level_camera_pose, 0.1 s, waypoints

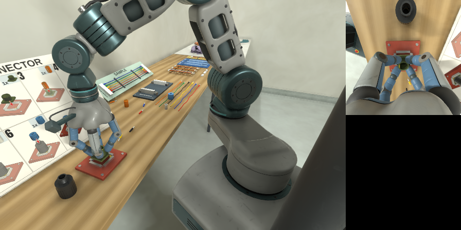R -204 351 400, 0 100 0, -36 0 93, 23, tips 0 -20 156, 20 0 157, 0 22 157, -22 0 157. Base. Camera 405, 1 51 86, 100 -1 0
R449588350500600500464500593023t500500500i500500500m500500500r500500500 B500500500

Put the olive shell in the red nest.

R449589350500600500464500593008t500507497i484500493m500484492r515500493 B500500501
